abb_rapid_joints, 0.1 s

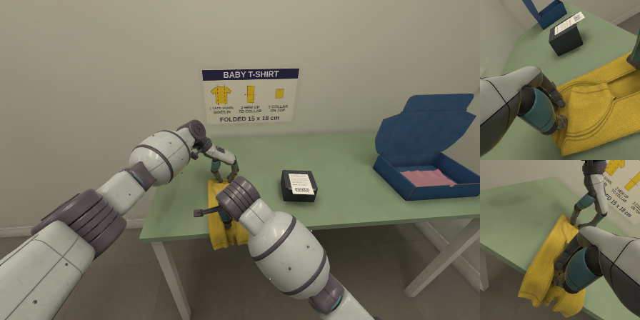R joints 56 15 -37 112 7 -94 37, 702 -5 801, 0 0 -100, 100 6 0, 8, tips 22 44 152, 30 70 154, 6 74 154. L joints 95 11 -58 44 86 -72 -61, 924 -4 803, -1 1 -100, -14 99 1, 18, tips 21 -39 153, 30 -77 155, 6 -77 155. Torso joints 413. Base. Head -5 35. Camera 231 -8 1382, 82 -7 -57, -9 -100 0
T_ROB_R: MoveAbsJ [56.3,14.9,-36.8,112.2,7.4,-93.8,36.8], vmax, fine, tool0;
T_ROB_R: g_MoveTo 8.1;
T_ROB_R: Set_thumb [21.6,43.8,152.2];
T_ROB_R: Set_index [29.8,70.1,153.6];
T_ROB_R: Set_middle [5.7,74.5,153.9];
T_ROB_L: MoveAbsJ [95.5,11.3,-57.5,43.9,86.2,-71.6,-61.3], vmax, fine, tool0;
T_ROB_L: g_MoveTo 18.0;
T_ROB_L: Set_thumb [21.2,-39.0,153.1];
T_ROB_L: Set_index [30.0,-77.4,154.7];
T_ROB_L: Set_middle [5.8,-77.4,154.5];
Set_torso [413.2];
Set_base [0.0,0.0,0.0];
Set_head [-5.0,34.9];

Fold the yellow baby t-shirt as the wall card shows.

T_ROB_R: MoveAbsJ [56.3,14.9,-36.8,112.3,7.5,-93.9,36.7], vmax, fine, tool0;
T_ROB_R: g_MoveTo 11.4;
T_ROB_R: Set_thumb [21.7,42.6,152.3];
T_ROB_R: Set_index [29.8,72.1,154.6];
T_ROB_R: Set_middle [5.7,75.2,153.8];
T_ROB_L: MoveAbsJ [95.5,11.4,-57.5,44.1,86.1,-71.7,-61.0], vmax, fine, tool0;
T_ROB_L: Set_thumb [21.2,-39.1,153.1];
T_ROB_L: Set_index [29.0,-77.4,154.7];
T_ROB_L: Set_middle [5.8,-77.3,154.5];
Set_base [-0.1,0.0,0.0];
